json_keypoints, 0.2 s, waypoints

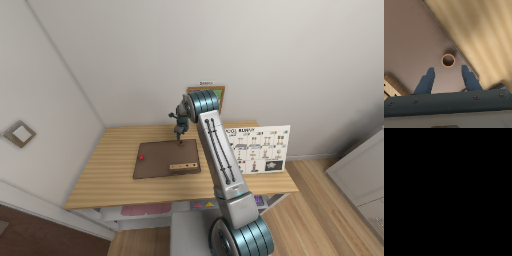R 649 181 863, 5 11 -99, 86 -51 -1, 52. Base. Camera 5 145 1562, 71 -5 -70, -7 -100 0
{"arm": {"points": [642.4, 167.0, 982.5, 617.8, 198.9, 863.8, 680.0, 162.1, 863.1]}, "base": [0.0, 0.0, 0.000]}

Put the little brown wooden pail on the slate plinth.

{"arm": {"points": [641.0, 166.0, 945.3, 616.8, 198.0, 826.6, 679.0, 161.3, 826.0]}}
